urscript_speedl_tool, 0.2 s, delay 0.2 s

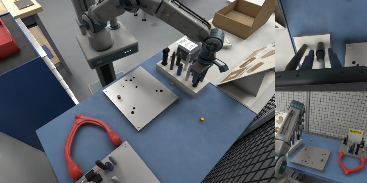R 270 599 496, 0 100 1, -77 1 -64, 37. Camera 711, -4 81 58, 100 4 0

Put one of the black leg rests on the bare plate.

speedl(in_tool([0.000, 0.000, 0.000, 0.00, 0.00, 0.00]), a=5)
rq_move(255)
